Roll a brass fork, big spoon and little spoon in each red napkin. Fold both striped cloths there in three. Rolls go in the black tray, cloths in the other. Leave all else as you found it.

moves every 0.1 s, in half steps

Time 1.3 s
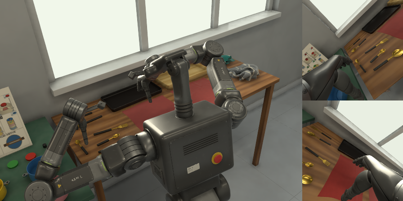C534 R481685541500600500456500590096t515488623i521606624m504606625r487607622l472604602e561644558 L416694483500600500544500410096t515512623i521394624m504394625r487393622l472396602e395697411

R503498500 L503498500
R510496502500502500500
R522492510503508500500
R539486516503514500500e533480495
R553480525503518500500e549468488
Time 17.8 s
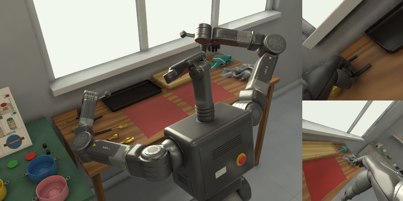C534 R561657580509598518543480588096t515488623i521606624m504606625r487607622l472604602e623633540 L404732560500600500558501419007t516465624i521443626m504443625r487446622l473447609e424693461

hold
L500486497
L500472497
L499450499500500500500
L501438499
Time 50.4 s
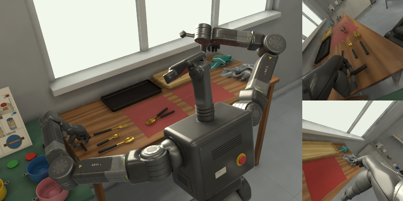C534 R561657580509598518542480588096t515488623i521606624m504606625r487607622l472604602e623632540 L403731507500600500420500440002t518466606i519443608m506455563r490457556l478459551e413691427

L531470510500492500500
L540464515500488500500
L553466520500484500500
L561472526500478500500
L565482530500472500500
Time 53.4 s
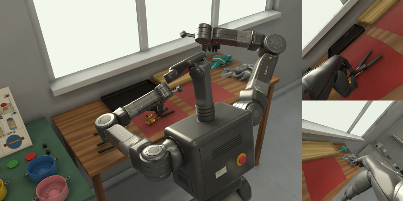C534 R562657580509598518543480588096t515488623i521606624m504606625r487607622l472604602e623633540 L496725554500600499550499413002t518466606i519443608m506455563r490457556l478459551e445689486

L557516530503490500500e562498539
L551512527503492500500e552486531
L537508520501494499500e538480525
L525506513500494500500e529484517
L511502506e517490509
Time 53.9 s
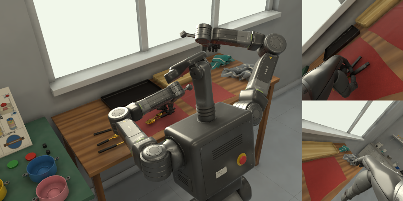C534 R562658580509598518543480588096t515488623i521606624m504606625r487607622l472604602e623632540 L507728561500600499556500417002t518466606i519443608m506455563r490457556l478459551e457686493

hold
L500498497
hold
hold
L500500497
L499502499e499492501
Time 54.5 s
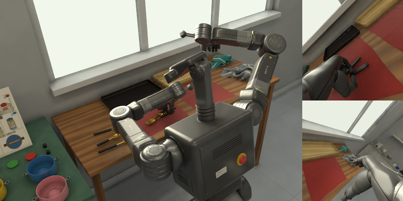C534 R561657580509598518542480588096t515488623i521606624m504606625r487607622l472604602e623632540 L508729561499600499556500417002t518466606i519443608m506455563r490457556l478459551e458686494

L499504499e497486500
L497506500501500499500e497484500
L499508499e497492500
L497510497
L499510499
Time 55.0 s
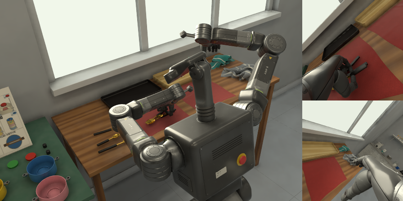C534 R562657580509598518543480588096t515488623i521606624m504606625r487607622l472604602e623633541 L508731561500600500556500417002t518466606i519443608m506455563r490457556l478459551e457684494

L499510499
L499508499
L499506499
hold
hold
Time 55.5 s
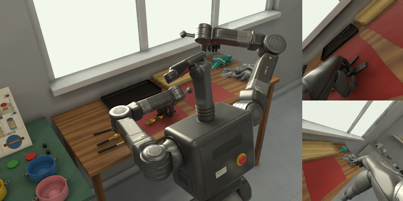C534 R561657580509598518543480588096t515488623i521606624m504606625r487607622l472604602e623632540 L507733562500600500556500417002t518466606i519443608m506455563r490457556l478459551e457685493

hold
L500498497t500498499i500504498
Lt500499500i500501500
Lt500501500i500499500
Lt500502500i500498500
Lt500502500i500498499
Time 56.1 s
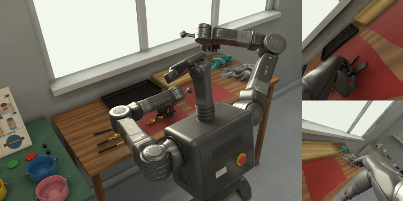C534 R561657580509598518543480588096t515488623i521606624m504606625r487607622l472604602e623632540 L508733561500600500556500417003t518467606i518442608m506455563r490457556l478459551e457685493

Lt500503500i500498500
Li500496500m500501502r500501502l500501502
Lt500501500m500501506r500502504
Lr500503505l501502505
Lm500500506r500501506l501501503
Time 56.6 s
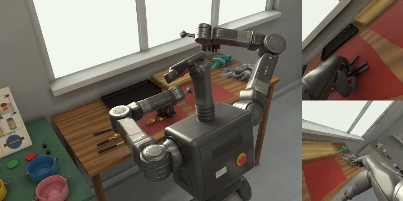C534 R561657580509598518543480588096t515488623i521606624m504606625r487607622l472604602e623632540 L508733561500600500556500417008t518470606i518437608m506456567r490459560l478460554e457685493

Lm500500506
Lm500500505r500500504l500500502
Lr500500502
Li499500500r500500502
Lm500500501l500500502
hold
L497498497
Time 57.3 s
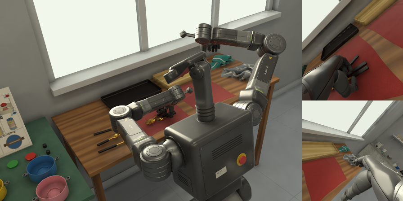C534 R561657580509598518543480588096t515488623i521606624m504606625r487607622l472604602e623632540 L508733561500600500556500417008t518470606i518437608m506457574r490459566l478461559e457685493

Ll501500501
hold
hold
L500492497i500499500
L500486497t500501500i500498500
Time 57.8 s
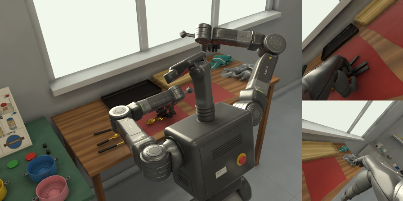C534 R561657580509598518543480588096t515488623i521606624m504606625r487607622l472604602e623632540 L507733561500600500556500417008t518470606i518436608m506457574r490459566l479461559e457685493

L501478499
L503476503t500503500i500498500
L504474510t499504500i499497500
L505476517t499503500
L507478523t499505500i499495500
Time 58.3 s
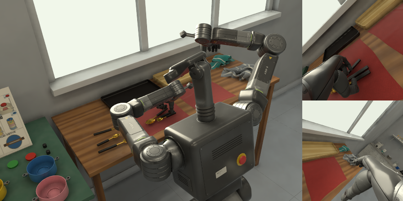C534 R561657580509598518543480588096t515488623i521606624m504606625r487607622l472604602e623632540 L508728564500600500556500417014t517474606i517432608m506457574r490459566l479461559e458682494

L510482523t500502500i500498500
L509484522t499506500i499494500
L507486520t500502500i500498500
L503488516501500499500t499505500i499495499
L504492510
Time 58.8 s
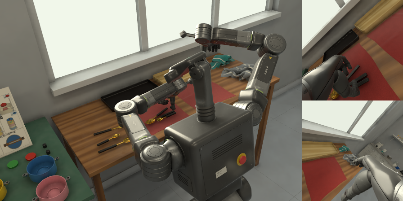C534 R562657580509598518543480588096t515488623i521606624m504606625r487607622l472604602e623632540 L510725570500600500556500417024t516480606i516426608m506457574r490459566l479461559e463681497

L503494506t500502500
Li500499500
L499496499500500500500
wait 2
Lt500501501i500499502
Lt501505508i500493510m499499511r500500503l500501501
Lt501514516i501482517m498491532r499499525l501503513
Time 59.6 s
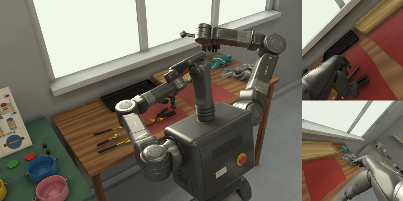C534 R561657580509598518543480588096t515488623i521606624m504606625r487607622l472604602e623632540 L510724570500600500556500417028t517483609i516422611m506457577r490460566l479461560e464680497

Lt500524515i503476514m498462547r497473551l499491537
Lt500525508i504482506m498441537r495445551l495459547
Li504492501m500448518r498437528l492433527
Lt498507499i502495499m500474502r500464507l492444505
Lm500490499r502483498l498474494
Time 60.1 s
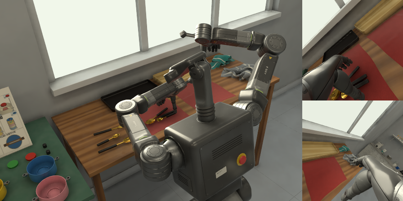C534 R561657580509598518543480588096t515488623i521606624m504606625r487607622l472604602e623632540 L510724570500600500556500417096t517511623i521396625m504398625r487400623l472403606e464680497

Lt498501500m500496500r501493499l500492496
hold
L500498497i500501500m500500501r500498499l500497498
L500500497i501500500m500501500
L500504497t500499501i500501501r500501500
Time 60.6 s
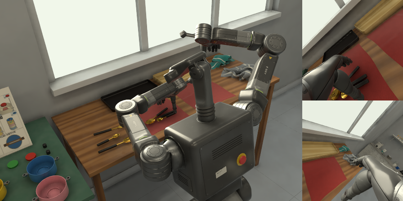C534 R562657580509598518543480588096t515488623i521606624m504606625r487607622l472604602e623632540 L510725570500600500556500417096t515512623i521395624m504394626r488394622l472397603e464681497

L500508497
L500510497499500499500t500498501i500502501m500502500r500502500l499498499
L500510497r500501500
L499512499t500498501i500502501m500502500r500502500l499499500
L499514499499500499500
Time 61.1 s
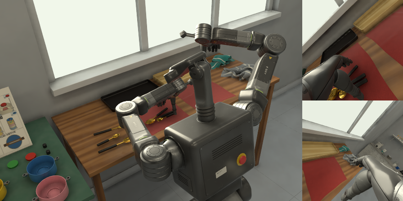C534 R561657580509598518543480588096t515488623i521606624m504606625r487607622l472604602e623632540 L511728570501600499556499417096t515510624i521397625m504396625r488396622l472398604e464682497

L499514499t500498501i500501500r500502500e503502500
L500510497t500494502i500502501m500501500
L499508499500500500500t500499500i500501500r500501500l500501500
L499506496t500495501i500503501m500502500
L497504497t500493501i500504501m500502500
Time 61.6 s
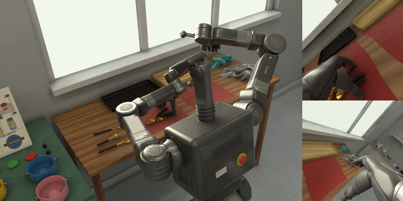C534 R562657580509598518542480588096t515488623i521606624m504606625r487607622l472604602e623632540 L510731570502600498556497417093t515506625i521399626m504397625r488398622l472399604e464683497

Lt500501500i501500500m500501500l500499500
Lt500505499i500498499l501502501
Lt500505499
Ll501500500
Li500501500m500501500r500501500l500499500
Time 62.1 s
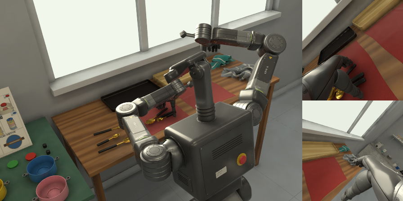C534 R562657580509598518543480588096t515488623i521606624m504606625r487607622l472604602e623632540 L510731570502600498556497417093t515507625i521399625m504399625r488398622l473401605e464683497

Lt500498501i500503501r500502500
Lt501500500i500501500r500501500l500499499
L502496496t500499500r500503500l500502501
Lt500497501i500501500m500501500
hold
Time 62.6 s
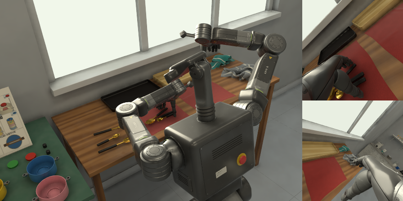C534 R561657580509598518543480588096t515488623i521606624m504606625r487607622l472604602e623632540 L511731570502600498556497417090t515505625i521401625m504400625r488401622l473402606e464683497

L500498497t500499499m500502500
Lt500499500i500501500m500501500
Lt500499500i500501500
Lt500502500i500499500
Lt500497500i500501500m500501500r500503500l500501501
Lt500502499i500500499r500501500
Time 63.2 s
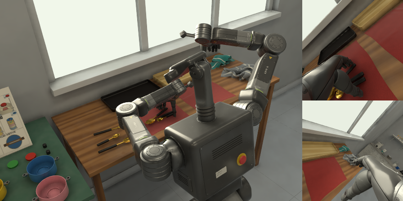C534 R561657580509598518543480588096t515488623i521606624m504606625r487607622l472604602e623632540 L511731570502600498556497417085t515502625i521403626m504402625r488403622l473403606e464683497

Lt500498499i500504500m500505500r500504500l500502501
L502498496t500498499i500504500m500505500r500504500l500502501
Lt500496500i500505500m500505500r500505500
L500498494499500501500t500495500i500504500m500505500r500505500l500504501
L500496494t500495500i500504500m500505500r500505500l500504502
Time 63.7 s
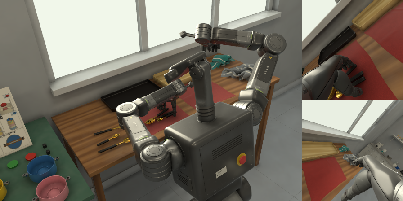C534 R561657580509598518543480588096t515488623i521606624m504606625r487607622l472604602e623632540 L511731570501600497556497417075t515498624i521409625m504409625r488409622l473408608e464683497

Lt500495500i500505500m500505500r500504500
Lt500495500m500505500r500504500l500504501
L502498496t500495500i500504500m500505500r500504500l500505501
Lt500496500i500505500m500505500r500505500l500505500
L502498496t500496500i500505500m500505500r500505500l500504500
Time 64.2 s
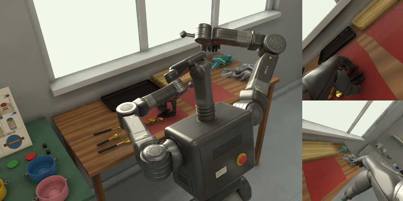C534 R561657580509598518543480588096t515488623i521606624m504606625r487607622l472604602e623632540 L511731569501600497556497417061t515492624i521415625m504416625r488415622l473414609e464683497

Lt500496500i500505500m500505500r499505500l500504500
L502496496t500496500i500505500m500505500r499504500l500504500
L500496494t500496500i500505500m500505500r500505500l500505500
Lt500496500i500505500m500504500r500504500l500504500
L499498496t500496500
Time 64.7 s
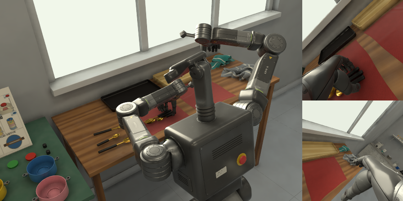C534 R562657580509598518543480588096t515488623i521606624m504606625r487607622l472604602e623632540 L511731569501600497556497417047t515486624i521423625m504424625r487423622l472421609e464683497

Lt500496500i500504500m500503500r500503500l500503500
L502498496t500496500m500503500r500503500l500503500
Lt500499500i500501500m500501500
Lt500496500i500503500m500501500
Li500502500m500502500r500502500l500501500
